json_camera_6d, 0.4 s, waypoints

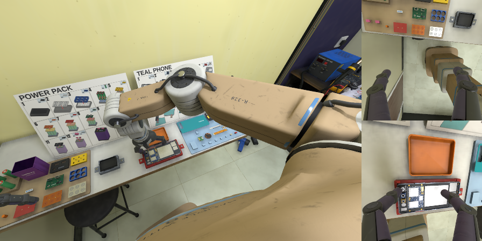R -125 123 646, 14 47 87, 92 -39 7, 81, tips 0 -50 146, 0 48 147. L -423 220 315, 0 65 76, 86 -39 33, 126, tips 0 75 146, 0 -74 147. Base. Head -30 50. Camera 619, 0 -64 -76
{"right": {"position": [-0.125, 0.123, 0.646], "rotation": [-0.375, -0.789, 0.488, 0.917, -0.392, 0.071], "gripper": 0.081, "thumb": [0.000, -0.050, 0.146], "index": [0.000, 0.048, 0.147]}, "left": {"position": [-0.423, 0.220, 0.315], "rotation": [-0.507, -0.659, 0.556, 0.862, -0.387, 0.328], "gripper": 0.126, "thumb": [0.000, 0.075, 0.146], "index": [0.000, -0.074, 0.147]}, "base": [0.000, 0.000, 0.000], "head": [-0.531, 0.868]}

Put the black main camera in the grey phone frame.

{"right": {"position": [-0.124, 0.117, 0.641], "rotation": [-0.375, -0.789, 0.488, 0.917, -0.393, 0.069], "gripper": 0.080, "thumb": [0.000, -0.049, 0.146], "index": [0.000, 0.048, 0.147]}, "left": {"position": [-0.423, 0.220, 0.315], "rotation": [-0.507, -0.658, 0.556, 0.862, -0.386, 0.328], "gripper": 0.126, "thumb": [0.000, 0.075, 0.146], "index": [0.000, -0.074, 0.147]}, "base": [0.000, 0.000, 0.000], "head": [-0.531, 0.868]}
